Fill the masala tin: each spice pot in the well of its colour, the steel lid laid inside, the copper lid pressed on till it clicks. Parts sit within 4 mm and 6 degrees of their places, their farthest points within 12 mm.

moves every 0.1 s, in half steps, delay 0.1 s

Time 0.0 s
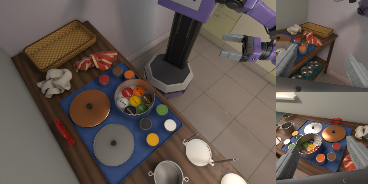C562 R489596419469540414406500534094e451605522 L587620368407513535536503593094e685638414

hold
B504500500
B515500501
B529500503
B542500505
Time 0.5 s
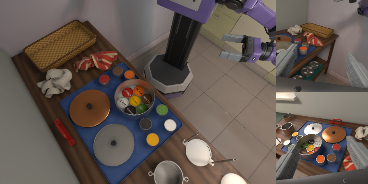C562 R487595417469539413406500533094e449605520 L586620366407513535535504593094e684638412

B553500506
B560500506
B562500507
B559501507
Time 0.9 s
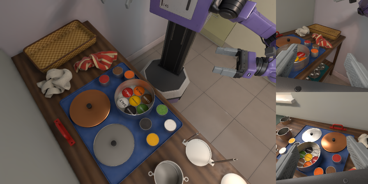C562 R475596395470540413405500532094e437605501 L574620346407513533534503594094e673638396

B554501506
B545500503
B533500501
B519500502
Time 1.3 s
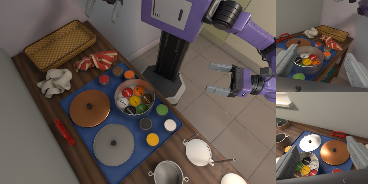C562 R463596375472540413405500531094e424605479 L563621327406513532533503595094e661638379

hold
hold
hold
hold
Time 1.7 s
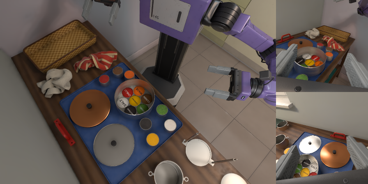C562 R463596374472540412405500530094e421605475 L563620326406513532532503595094e659638375

hold
hold
hold
hold
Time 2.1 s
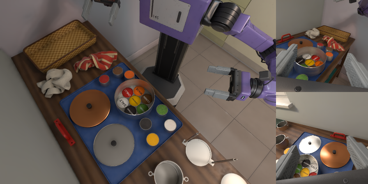C562 R462596373472540413405500530094e421605475 L563620326406513531532503595094e659638375

R499518492504496499481 L488510490501494496481
R495542483509492496500 L471520477504488489500
R490572469517484495500 L455534464507478482500
R489594463523476494500 L445542455508470476500
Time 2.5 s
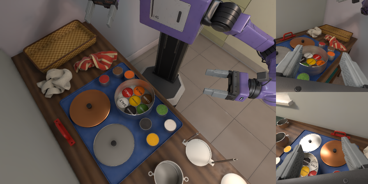C562 R462599372475542413404500528075e421606475 L560622324405516528529501596075e659637374

R491610461530472495500 L442548452509464472500
R494618467531468494500 L440552448511462470500
R497620474534468496500 L439556446511460470500
R499622482534468496500 L441556446511460470500
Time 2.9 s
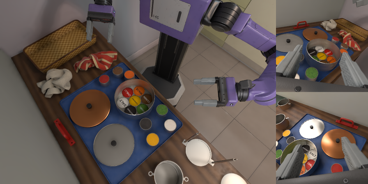C562 R461617366489557418401499513075e420611476 L551630316405529512510493599075e659633371

R503622495534468498500e500530498 L442558448511460470500
R509622506535468500500e499532496 L444558449511460470500
R514622520533468502500 L444558451511460470500
R520622531533468502500 L444560451511460470500
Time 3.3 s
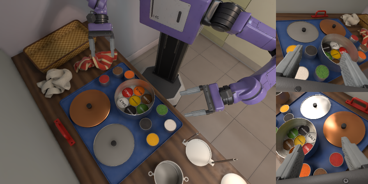C562 R461637365503571430400499494075e420616475 L542639307411545494487486598075e657623363

R524620544533468504500 L446560451511460470500
R528620556534468506500 L449562452511460470500
R530618564534468508500 L451562454511460470500
R530612566532470508500 L451564454511460470500
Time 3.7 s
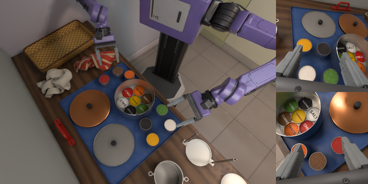C562 R465656372512583446403499477075e421619476 L533649299423560480463484592075e650610353

R527594558528474507500 L453564454511460470500
R521572547521480506500 L453568456511460470500
R514544530 L454568458510460468500
L456568459510460468500
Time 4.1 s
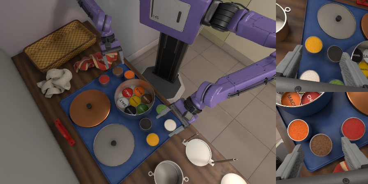C562 R469671381515591461407500463075e421621476 L526660292440574469442487581075e635597342

L461566462509462470500
L463564466509464472500
L466560470507468474500
L471558473508472478500
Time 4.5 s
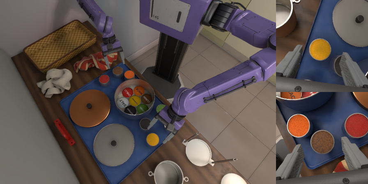C562 R470673382515591462408500462075e421621476 L519671286460584463425494566075e614590335

L478558482505478483500
L488558490504484487500
L495552497
L500542500501494496500
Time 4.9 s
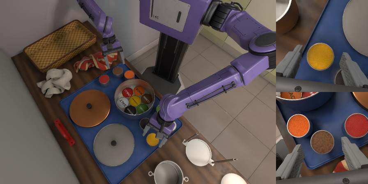C562 R470673382515591462408500462075e421621476 L516680283473589462418499557075e599591332

L502526500
hold
L500504500
hold
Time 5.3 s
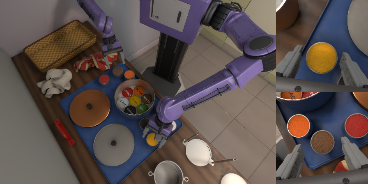C562 R470673382515591462408500462075e421621476 L516685283475589462416500555075e596593332

hold
L498500498
L498500498498500500471
hold
hold
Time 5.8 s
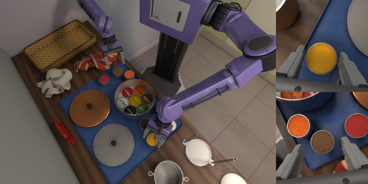C562 R470673382515591462408500462075e421621476 L516685283475589462416500555059e596593332

hold
L500496498
L500476498
L498450502
L495416515500502500500
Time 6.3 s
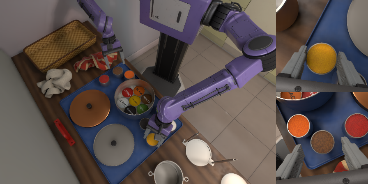C562 R470673382515591462408500462075e421621476 L516684282475589462416500555059e596593332

L488394535
L475396565500504500500
L464416594502504500500
L454448618502504500500
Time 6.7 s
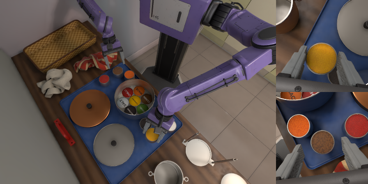C562 R470673382515591462408500462075e421621476 L514669287474589462417500556059e599585334

L449474631502504500500
L446492638500506500500
L446498640
L446500640500506500500
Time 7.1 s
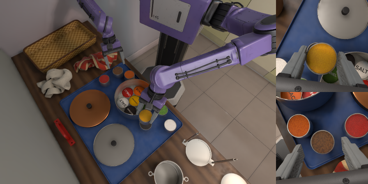C562 R470673382515591462408500462075e421621476 L506663306474589463418500558059e596579337

L449502635
L456508614500504500500
L468512589500504500500
L479512555
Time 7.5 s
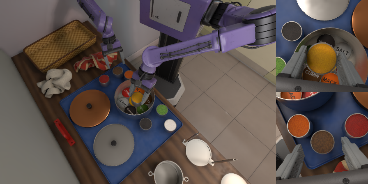C562 R470673382515591462408500462075e421621476 L497663328473589463420500560059e586575341

hold
hold
hold
hold
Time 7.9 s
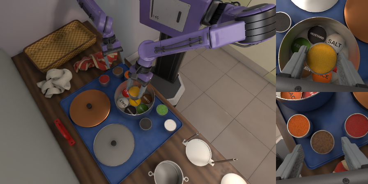C562 R470673382515591462408500462075e421621476 L495665335472589463421500561059e582575341

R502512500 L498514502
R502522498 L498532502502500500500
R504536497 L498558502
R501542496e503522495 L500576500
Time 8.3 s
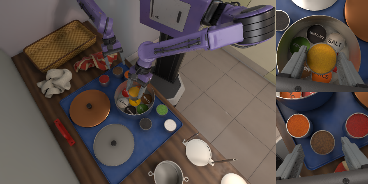C562 R470675382515591462408500462075e421622476 L495668335472589464421500561059e581575341

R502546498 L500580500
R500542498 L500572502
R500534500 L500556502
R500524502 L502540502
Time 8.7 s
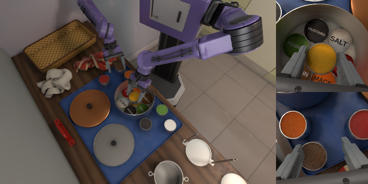C562 R470682381516591462408500462075e421625476 L494680335473589464421500561059e576581339

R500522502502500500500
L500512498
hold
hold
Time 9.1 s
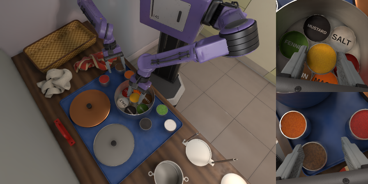C562 R470682381517591462408502462075e421625476 L495684335472589464421500561059e574584338

R500504502 L498502498500500500511
R501488504 L498498498
R508480519 L498480498
R516476532 L502454498
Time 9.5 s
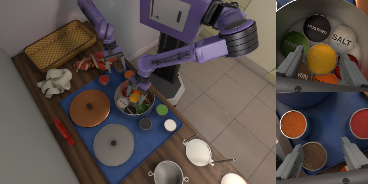C562 R470681382517591463408502462075e421625476 L495684335473589464421500561070e574584338

R520490541 L516426489500498500500
R519514537 L536412475500494500500
R513530524 L562430452500490500500
R506534513 L587458431500488500505
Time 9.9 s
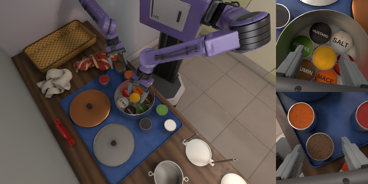C562 R473681387516591463408500462075e422623480 L498672333473589463420500560070e580579339

R503524504 L603484418500486500500e605490497
L612494412500486500500
L614498414500484500500
L614500414500484498500
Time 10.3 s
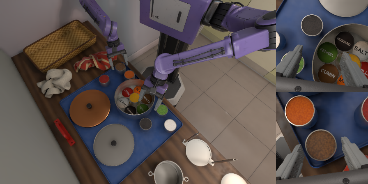C562 R473684388516591463408500462075e422625481 L514669320475589462416500554075e597576339

L610506415500484498500
L607512417500486498500
L589520431500488500500
L568524447500490500500
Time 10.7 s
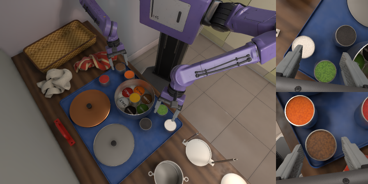C562 R473684388516591463408500462075e422625481 L532670306479589460411500546075e614579340

L541520468
hold
L507504495
hold
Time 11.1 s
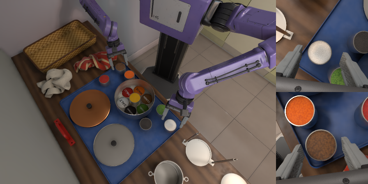C562 R473684388516591463408500462075e422625481 L539673301480589459410500543075e621582340

hold
R500500502500500500471
hold
R500500500
hold
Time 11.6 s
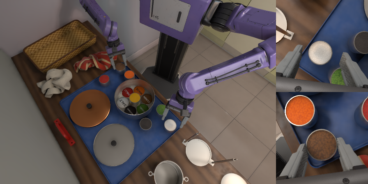C562 R473684388516591463408500462059e422625481 L539673301480589459410500543075e621582340

R500488500
R500468500
R505440495500496500500
R512412488500490500500
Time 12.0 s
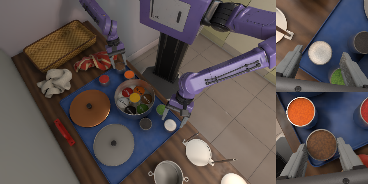C562 R473682388516591463408500462059e422624481 L539673301480589459410500543075e621582340

R524398467500480500500
R543402443500468500500e492488412
R561426420500460500500
R574456403498456500500
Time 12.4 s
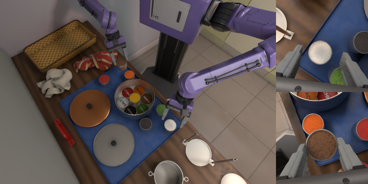C562 R478667383520592465413500451059e421620474 L539673301480589459410500543075e621582340

R580478394498454500500
R584490391498454500500
R584496391498452500500
R583500389498452500500
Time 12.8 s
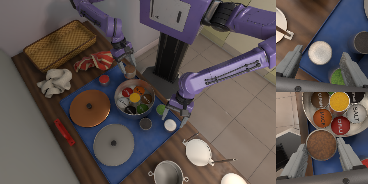C562 R491663366528592472428500430059e423621451 L539673301480589459410500543075e620582340

R581500390498454500500e564500370
R580502392498454500500e573504379
R572506404498460498500e574502395
R559510422498466498500
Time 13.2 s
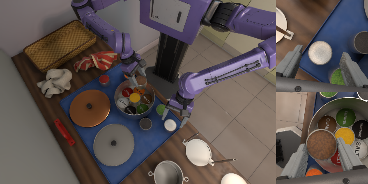C562 R504663348535592480449500414059e433620429 L539673301480589459410500543075e621582340

R541512446498476498500
R521510470
hold
hold
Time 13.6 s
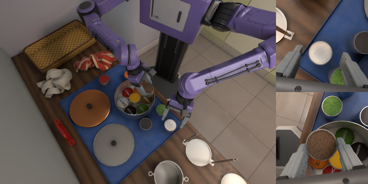C562 R511664340538591484461500408059e442620418 L539673301480589459410500543075e620582340

hold
R500500500
R500502500
R500510500 L500508500
R500522500 L500516500
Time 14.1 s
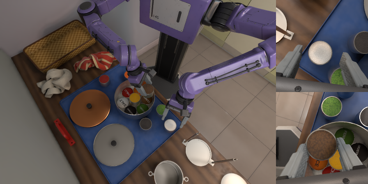C562 R511664340538591484461500408059e442620417 L539673301480589459410500543075e620582340

R500542500 L500528500
R500558500 L500534498500500498500
R500568500 L500540498
R500568500 L500540500
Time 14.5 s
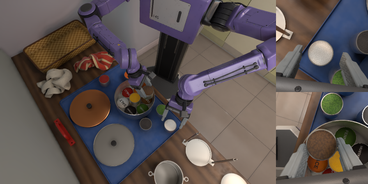C562 R511670339538591484461500408059e442623418 L539676301480589459410500543075e619583339

R500562500 L500538502
R500550500 L500532502
R500536500 L502526500
R500526502 L502518500
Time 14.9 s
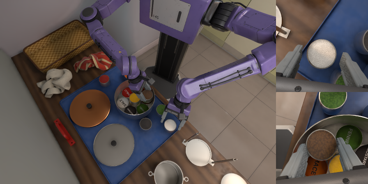C562 R511680339538591484461500408059e443628418 L539683301481589459410501543075e617586337

hold
R500506500
hold
R500504500500500502500
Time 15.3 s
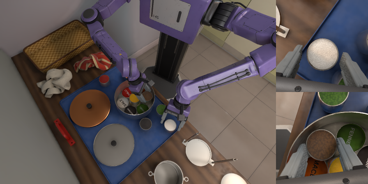C562 R511683339538591484461500408059e443629418 L539685301481589459410501543075e616587337

hold
hold
R500504500500500500510 L498500500500500500471
R500504500500500500504
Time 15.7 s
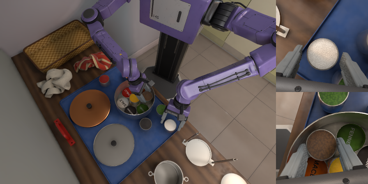C562 R511683339538591484461500408059e444629418 L539685301481589459410501543075e616587337

hold
L500500500
R500486500 L500488500
R498464502 L500468500
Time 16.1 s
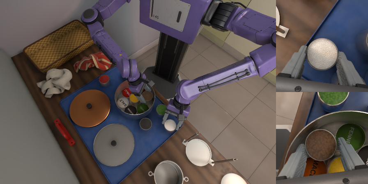C562 R511684339538591484461500408063e444629418 L539685301481589459410501543059e616587337

R485444507500510500500 L491440506500504500500
R462430517500524498500 L472416515500510500500
R438436528497538496500 L447406530500520500500
R421450535497544496500e440490572 L419412547500528500500
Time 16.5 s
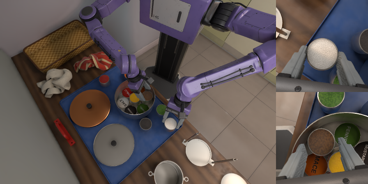C562 R509677340537591482457500410063e441626420 L538678301480589459411500545059e618584339

R410470539497548496512e442502582 L399432559500536500500
R404484540497550496500 L386454566500540500500
R402494540497550496500 L378474567500542502500
R402498540497550496500 L374488570500542502500
